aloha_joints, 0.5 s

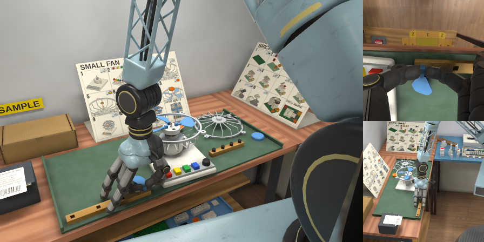R joints -6 44 10 123 -26 15 -63, 566 133 30, 0 1 -100, -20 98 1, 5, tips 0 -17 158, 30 105 172, 0 12 160, -30 104 172. Torso joints 571. Camera -49 235 566, 84 -29 -46, -32 -95 1
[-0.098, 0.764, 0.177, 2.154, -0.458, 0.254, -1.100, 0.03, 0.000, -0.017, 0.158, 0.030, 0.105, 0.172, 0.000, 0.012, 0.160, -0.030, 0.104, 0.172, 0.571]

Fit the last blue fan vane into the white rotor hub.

[-0.006, 0.605, 0.287, 2.182, -0.401, 0.397, -1.138, 0.00, 0.000, -0.014, 0.157, 0.030, 0.111, 0.168, 0.000, 0.008, 0.158, -0.030, 0.100, 0.174, 0.571]
